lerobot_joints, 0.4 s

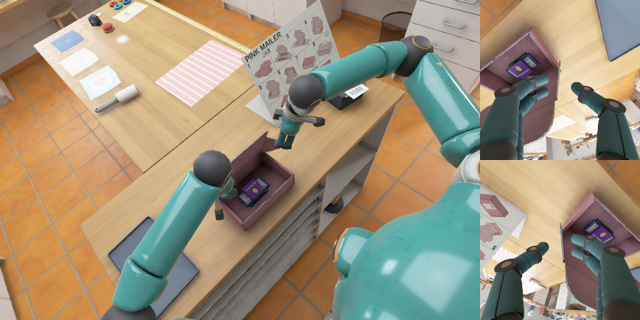R joints 102 59 -61 114 82 -96 -53, 495 -126 1052, 37 -2 -93, -59 77 -25, 34, tips 0 -26 146, 12 25 147, -12 25 147. L joints 101 61 -60 114 82 -95 -50, 497 137 1052, 36 1 -93, 53 82 21, 34, tips 0 26 145, 12 -25 146, -12 -25 147. Torso joints 452. Base. Camera 126 224 1697, 51 -26 -82, -66 -73 -18
{"right_j1.pos": 102.0, "right_j2.pos": 59.4, "right_j3.pos": -60.7, "right_j4.pos": 114.4, "right_j5.pos": 81.6, "right_j6.pos": -95.8, "right_j7.pos": -52.7, "right_grip.pos": 27, "right_thumb_x.pos": 0.0, "right_thumb_y.pos": -26.3, "right_thumb_z.pos": 145.5, "right_index_x.pos": 11.5, "right_index_y.pos": 24.9, "right_index_z.pos": 146.6, "right_middle_x.pos": -11.5, "right_middle_y.pos": 25.2, "right_middle_z.pos": 146.5, "left_j1.pos": 100.8, "left_j2.pos": 61.3, "left_j3.pos": -59.7, "left_j4.pos": 114.3, "left_j5.pos": 82.3, "left_j6.pos": -95.0, "left_j7.pos": -49.9, "left_grip.pos": 27, "left_thumb_x.pos": 0.0, "left_thumb_y.pos": 26.1, "left_thumb_z.pos": 145.2, "left_index_x.pos": 11.5, "left_index_y.pos": -24.6, "left_index_z.pos": 146.1, "left_middle_x.pos": -11.5, "left_middle_y.pos": -25.0, "left_middle_z.pos": 146.6, "t1.pos": 452.0, "forward.pos": 0.0, "left.pos": 0.0, "turn_left.pos": 0.0}

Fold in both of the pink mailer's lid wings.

{"right_j1.pos": 99.6, "right_j2.pos": 57.9, "right_j3.pos": -62.0, "right_j4.pos": 112.7, "right_j5.pos": 78.0, "right_j6.pos": -93.1, "right_j7.pos": -52.4, "right_grip.pos": 19, "right_thumb_x.pos": 0.0, "right_thumb_y.pos": -21.3, "right_thumb_z.pos": 145.5, "right_index_x.pos": 11.5, "right_index_y.pos": 19.9, "right_index_z.pos": 146.6, "right_middle_x.pos": -11.5, "right_middle_y.pos": 20.2, "right_middle_z.pos": 146.5, "left_j1.pos": 99.0, "left_j2.pos": 58.6, "left_j3.pos": -61.5, "left_j4.pos": 112.2, "left_j5.pos": 78.2, "left_j6.pos": -93.0, "left_j7.pos": -47.8, "left_grip.pos": 20, "left_thumb_x.pos": 0.0, "left_thumb_y.pos": 22.1, "left_thumb_z.pos": 145.2, "left_index_x.pos": 11.5, "left_index_y.pos": -20.6, "left_index_z.pos": 146.1, "left_middle_x.pos": -11.5, "left_middle_y.pos": -20.0, "left_middle_z.pos": 146.6, "t1.pos": 451.9, "forward.pos": 0.0, "left.pos": 0.0, "turn_left.pos": 0.0}
